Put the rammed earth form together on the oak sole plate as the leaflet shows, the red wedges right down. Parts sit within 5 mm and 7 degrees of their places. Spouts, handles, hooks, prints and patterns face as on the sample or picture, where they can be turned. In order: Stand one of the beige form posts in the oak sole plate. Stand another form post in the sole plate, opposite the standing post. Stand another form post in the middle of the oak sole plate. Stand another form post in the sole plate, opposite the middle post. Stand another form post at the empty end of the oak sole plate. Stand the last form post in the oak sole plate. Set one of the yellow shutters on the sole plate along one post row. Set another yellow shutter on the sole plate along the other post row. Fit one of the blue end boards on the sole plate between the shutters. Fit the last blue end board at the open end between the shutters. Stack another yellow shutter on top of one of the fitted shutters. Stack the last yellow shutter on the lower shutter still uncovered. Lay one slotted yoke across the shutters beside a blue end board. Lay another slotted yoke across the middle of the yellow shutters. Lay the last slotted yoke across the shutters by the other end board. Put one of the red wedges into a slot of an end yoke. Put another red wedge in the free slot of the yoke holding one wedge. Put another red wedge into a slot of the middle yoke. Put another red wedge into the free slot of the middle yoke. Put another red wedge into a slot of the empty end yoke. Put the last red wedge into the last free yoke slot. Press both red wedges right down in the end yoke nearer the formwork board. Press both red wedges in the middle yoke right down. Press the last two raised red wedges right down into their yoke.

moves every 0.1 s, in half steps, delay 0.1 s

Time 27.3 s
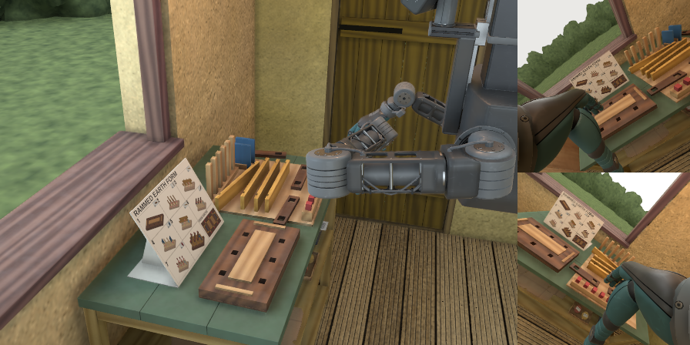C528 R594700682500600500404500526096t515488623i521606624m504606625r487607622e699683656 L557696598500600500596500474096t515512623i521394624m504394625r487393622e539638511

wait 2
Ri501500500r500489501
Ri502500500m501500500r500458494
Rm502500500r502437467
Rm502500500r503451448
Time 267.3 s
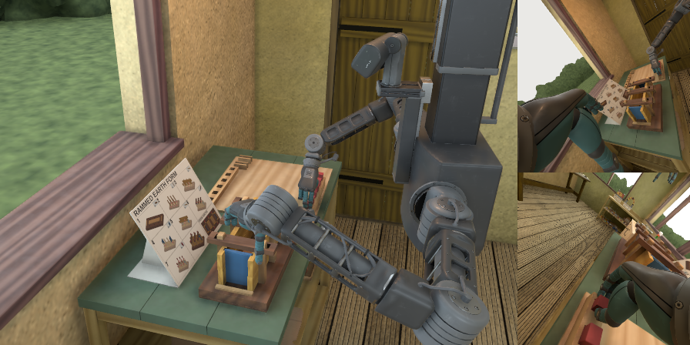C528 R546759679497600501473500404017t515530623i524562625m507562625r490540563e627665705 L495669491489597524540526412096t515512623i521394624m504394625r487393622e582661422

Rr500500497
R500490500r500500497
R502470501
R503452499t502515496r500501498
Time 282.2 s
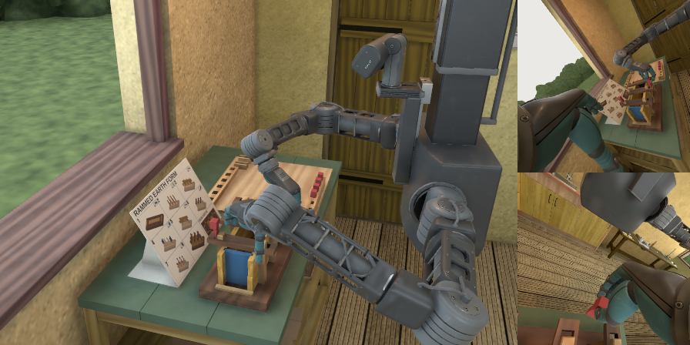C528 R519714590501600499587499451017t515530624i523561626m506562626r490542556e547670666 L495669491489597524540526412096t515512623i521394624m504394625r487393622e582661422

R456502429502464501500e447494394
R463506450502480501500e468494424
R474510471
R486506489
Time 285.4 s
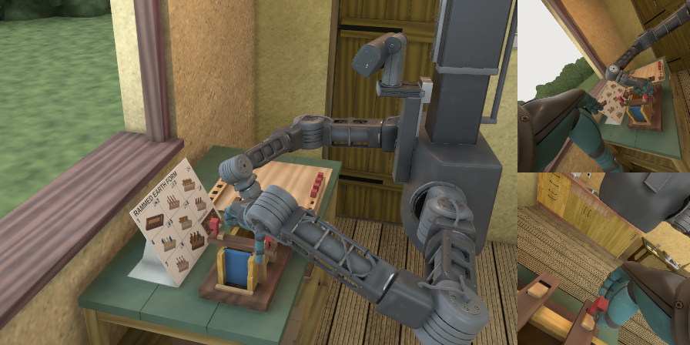C528 R509720577498600501596503472030t515524624i523569625m506569625r490540565e539671649 L495669491489597524540526412096t515512623i521394624m504394625r487393622e582661422

R515466543500504500500e516482546
R525484571500510500500e530488574
R533496593500518500500e546500594
R535504601500526500500e561506604
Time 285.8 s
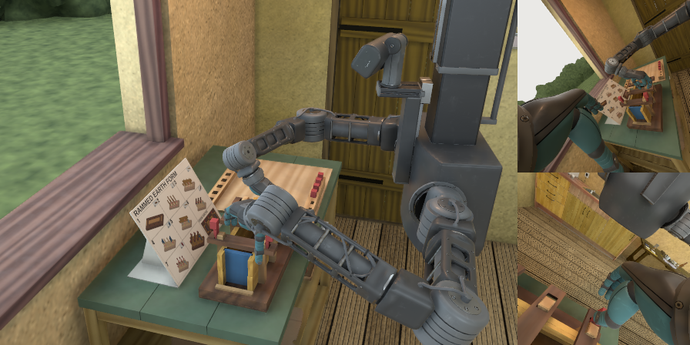C528 R513714590497600501594503465030t515524624i523569625m506569625r490540566e545669664 L495669491489596524540526412096t515512623i521394624m504394625r487393622e582661422

R535508601500534500500e575504605
R534510598500536500500e582502598
R537512598500536500500e589500591
R535514597500538500500
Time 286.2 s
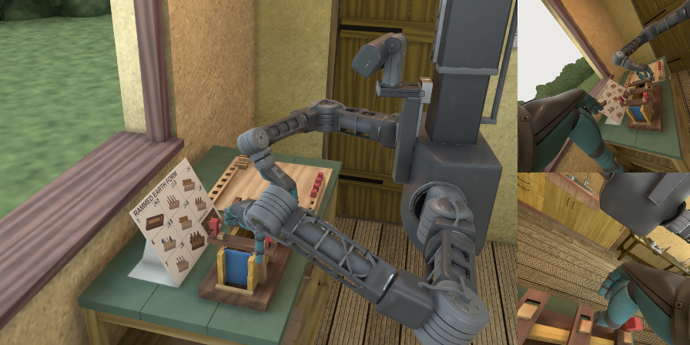C528 R520716609497600501584503446030t515524624i523569625m506569625r490540566e562670685 L495669491489596524540526412096t515512623i521394624m504394625r487393622e582662422

R535514597500538500500
R534516598499538502500
R534518598499536502500
R534518598498536499500e605490544
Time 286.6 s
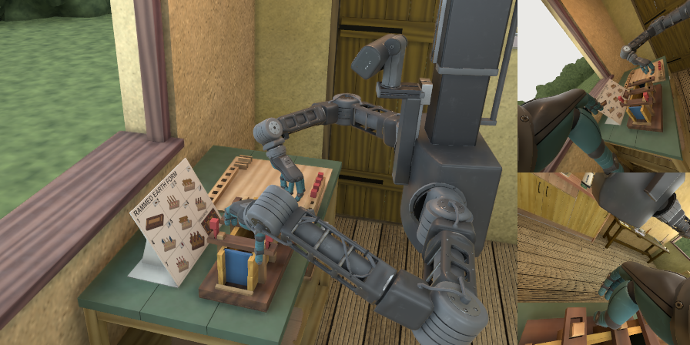C528 R527719629496600501565504424030t515524624i523569625m506569625r490540566e584670699 L495669491489596524540526412096t515512623i521394624m504394625r487393622e582662423

R535520597498536499500
R534522595499538502500
R534524595499538502500
R534524595500538500500
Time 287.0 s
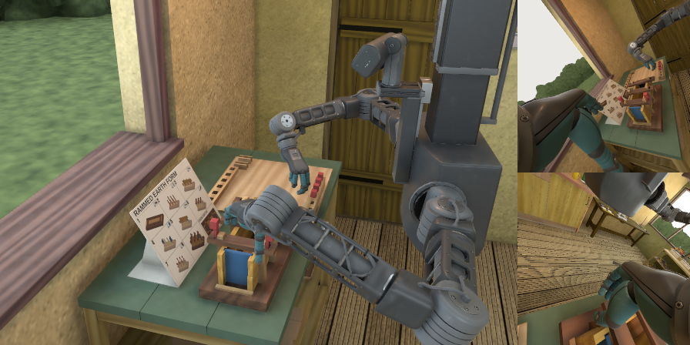C528 R534724650496600501542503409030t515524624i523569625m506569625r490540566e606668705 L495669491489597524540526412096t515512623i521394624m504394625r487393622e582661422

R534526595500536500500
R535530594499536502500
R535532594499538502500
R535534594500538500500
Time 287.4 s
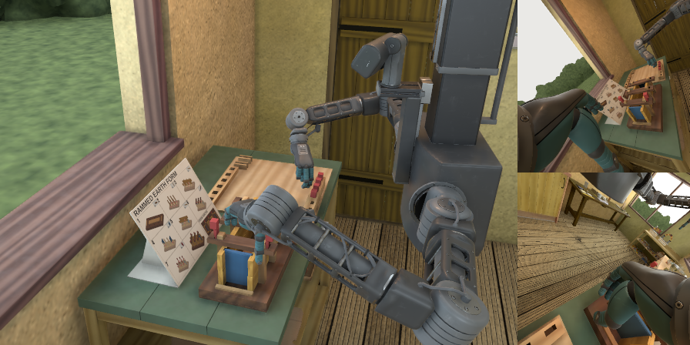C528 R542731673496600501512502401030t515524624i523569625m506569625r490540566e623665706 L495669491489597524540526412096t515512623i521394624m504394625r487393622e582661422

R533536593499536502500
R532542590499536502500
R532550590499534502500
R529556581500528500500
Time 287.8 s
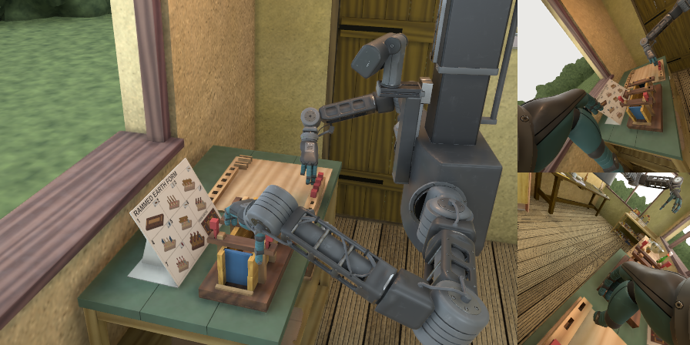C528 R548740692495600501486500401030t515524624i523569625m506569625r490540566e633662704 L495669491489597524540526412096t515512623i521394624m504394625r487393622e582661422

R523560567500520500500
R516554546500512500500
R509542527
R504526512
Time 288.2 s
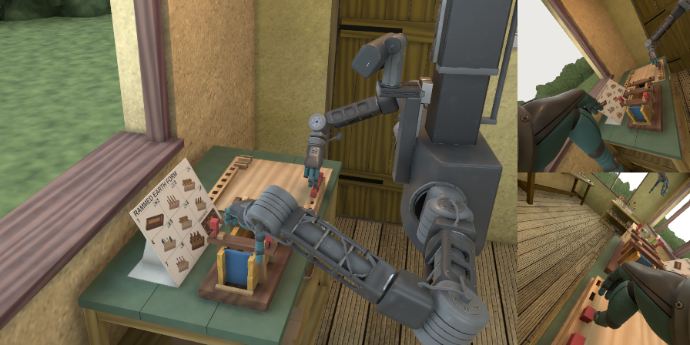C528 R552750702496600501476500403030t515524624i523569625m506569625r490540566e632662704 L495669491489597524540526412096t515512623i521394624m504394625r487393622e582661422

R501512503
hold
R500500500
hold
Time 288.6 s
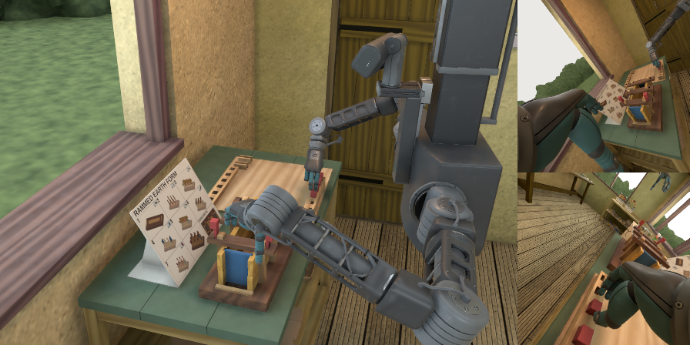C528 R552752703496600501476500403030t515524624i523569625m506569625r490540566e631663704 L495669491489597524540526412096t515512623i521394624m504394625r487393622e582661422

hold
R499516497500502500500
R499532497498504499500
R499536497
R500528500
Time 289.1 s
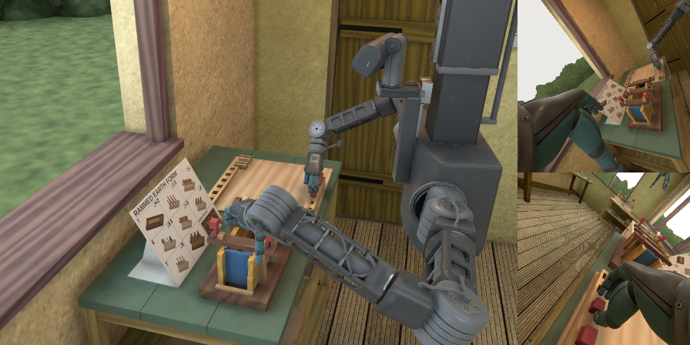C528 R552758703496600500474499403030t515524624i523569625m506569625r490540566e629664705 L495669491489597524540526412096t515512623i521394624m504394625r487393622e582661422

R500514500
hold
hold
Rt500505500i500497500m500496500
R500500500
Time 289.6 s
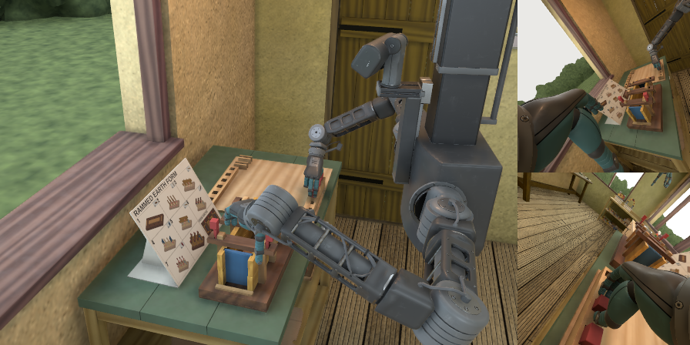C528 R552759703496600500474499403026t515527624i523567625m506567625r490540566e629664705 L495669491489597524540526412096t515512623i521394624m504394625r487393622e582661422

Rt500505500i500497500m500496500
Rt500504500i500497500m500496500
Rt500504500i500497500m500496500
Rt500499500i500496500m500501500
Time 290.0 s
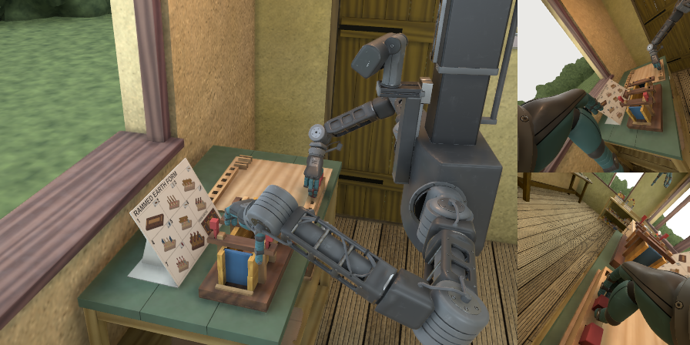C528 R552759703496600500474499403019t515530625i524564625m506564625r490540566e629664705 L495669491489597524540526412096t515512623i521394624m504394625r487393622e582661422

Rt500503499i500499500m500499499
Rt501511497i500498499m500496498r500500498
Rt502517495i499495498m500492497r500500497
Rt502517495i499493498r500500497
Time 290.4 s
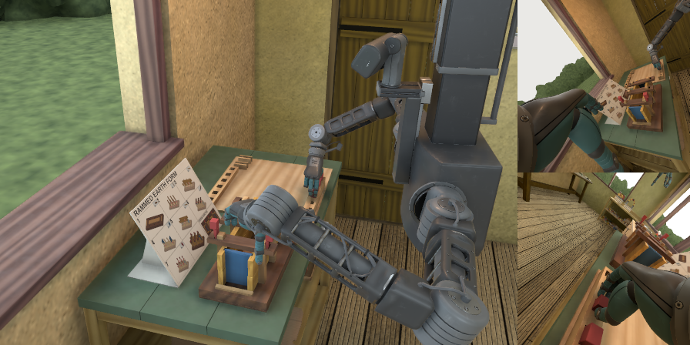C528 R552759703496600500474499403018t515532624i524564625m506564625r490540564e629664705 L495669491489597524540526412096t515512623i521394624m504394625r487393622e582661422

Ri499492498m499491497r500500497
Rt501515495r500500497
Rr500500497
Rm500492497r500501497
